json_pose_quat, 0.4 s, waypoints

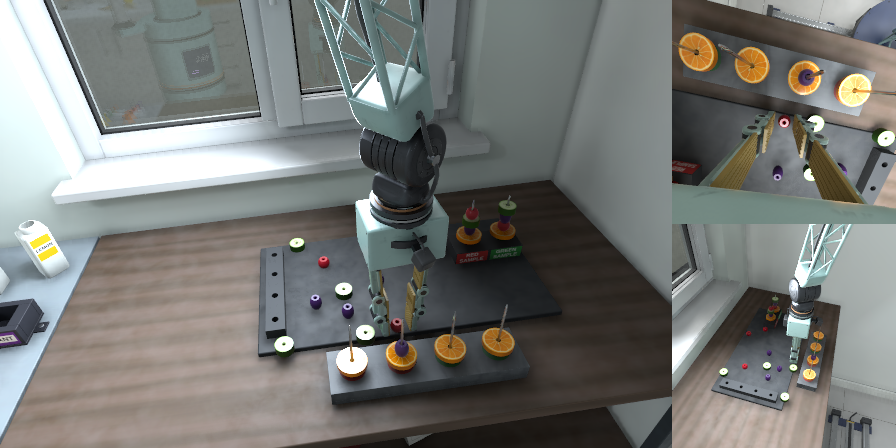R 713 -248 42, 0 0 -100, -60 80 0, 37. Base. Camera 218 -412 659, 69 38 -61, 43 -90 -7
{"arm": {"position": [0.713, -0.248, 0.042], "rotation": [0.000, 0.319, -0.948, -0.001], "gripper": 0.037}, "base": [0.000, 0.000, 0.000]}

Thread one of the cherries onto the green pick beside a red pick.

{"arm": {"gripper": 0.019}}
